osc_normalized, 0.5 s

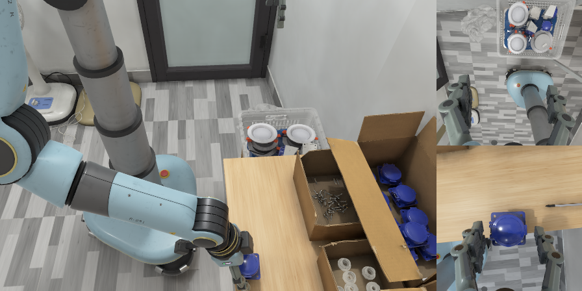R 328 -471 802, 34 -3 -94, -7 -100 1, 76. L 501 241 954, 0 0 -100, 0 -100 0, 104. Camera 249 -706 1541, 5 61 -79, 100 -7 1

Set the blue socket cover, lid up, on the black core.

[-0.207, 0.014, 0.426, 0.000, 0.000, 0.000, -0.45, 0.000, 0.000, 0.000, 0.000, 0.000, 0.000, -1.00]
